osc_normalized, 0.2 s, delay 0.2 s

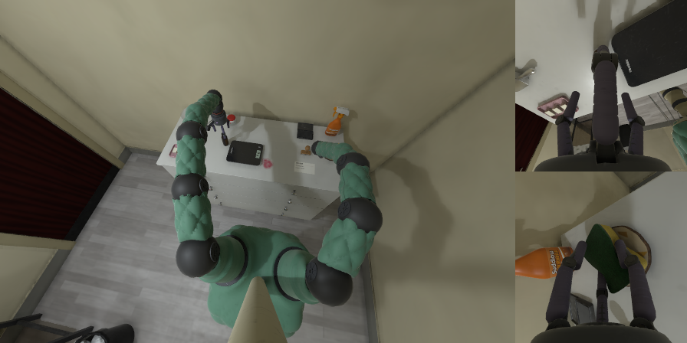R 751 -360 41, 50 -59 -64, -87 -31 -39, 49. L 710 344 127, 0 0 -100, 0 -100 0, 85. Camera 42 12 946, 46 8 -88, 17 -99 0

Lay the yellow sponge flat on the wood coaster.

[0.000, 0.000, 0.000, 0.000, 0.000, 0.000, -0.75, 0.003, 0.000, -0.127, 0.000, 0.000, 0.000, -0.67]
